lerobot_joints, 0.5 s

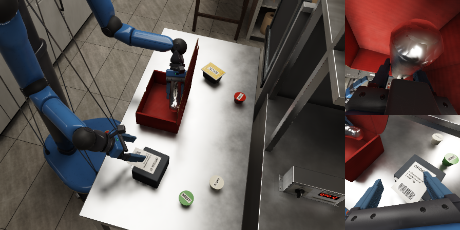R joints 30 -11 108 44 -73 103, 478 -269 116, 65 40 -64, 63 -76 17, 94. L joints -3 13 81 38 -83 105, 548 54 85, 15 -62 -77, 97 23 0, 54. Torso joints 815. Base. Camera 696 -755 1067, -11 58 -81, 96 26 6
{"right_j1.pos": 29.5, "right_j2.pos": -10.6, "right_j3.pos": 108.0, "right_j4.pos": 44.3, "right_j5.pos": -73.4, "right_j6.pos": 102.7, "right_grip.pos": 100, "left_j1.pos": -2.9, "left_j2.pos": 12.7, "left_j3.pos": 81.0, "left_j4.pos": 38.3, "left_j5.pos": -82.7, "left_j6.pos": 105.0, "left_grip.pos": 58, "t1.pos": 815.4, "forward.pos": 0.0, "left.pos": 0.0, "turn_left.pos": 0.0}

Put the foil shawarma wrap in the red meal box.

{"right_j1.pos": 29.6, "right_j2.pos": -10.7, "right_j3.pos": 108.1, "right_j4.pos": 44.4, "right_j5.pos": -73.4, "right_j6.pos": 102.6, "right_grip.pos": 100, "left_j1.pos": -2.8, "left_j2.pos": 13.7, "left_j3.pos": 70.1, "left_j4.pos": 39.5, "left_j5.pos": -74.7, "left_j6.pos": 98.3, "left_grip.pos": 53, "t1.pos": 815.5, "forward.pos": 0.1, "left.pos": 0.1, "turn_left.pos": 0.0}
